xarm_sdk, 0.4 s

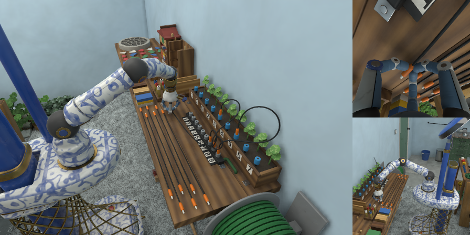R 553 262 15, -4 4 -100, -97 -24 3, 7, tips 0 -14 131, 7 8 130, -5 8 129. Base. Camera 278 -726 750, 24 76 -61, 95 -32 -3
arm.set_servo_cartesian([552.5, 261.9, 14.6, 178.5, 2.8, -76.4])
arm.set_gripper_position(42)
arm.move_thumb(0.0, -14.3, 130.7)
arm.move_index(7.2, 7.7, 130.2)
arm.move_middle(-5.4, 8.0, 129.5)
base.move(0.0, 0.0, 0.0)

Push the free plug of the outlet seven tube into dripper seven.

arm.set_servo_cartesian([559.3, 255.8, 100.8, 181.4, -9.4, -60.7])
arm.set_gripper_position(93)
arm.move_thumb(0.0, 8.8, 112.5)
arm.move_index(-17.5, -10.0, 100.7)
arm.move_middle(15.9, -9.4, 102.0)
base.move(0.1, -0.2, 0.0)
